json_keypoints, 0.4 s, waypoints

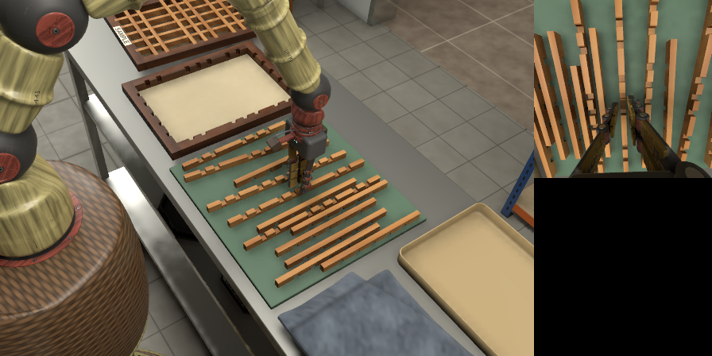R 565 -180 54, 1 0 -100, 32 95 0, 18. Base. Camera -195 -665 1056, 53 41 -74, 64 -77 3
{"arm": {"points": [564.4, -180.3, 173.8, 559.3, -198.6, 53.7, 571.6, -162.2, 53.8]}, "base": [0.0, 0.0, 0.000]}

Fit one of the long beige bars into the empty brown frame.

{"arm": {"points": [563.8, -179.5, 156.3, 558.9, -198.0, 36.3, 571.1, -161.5, 36.4]}}
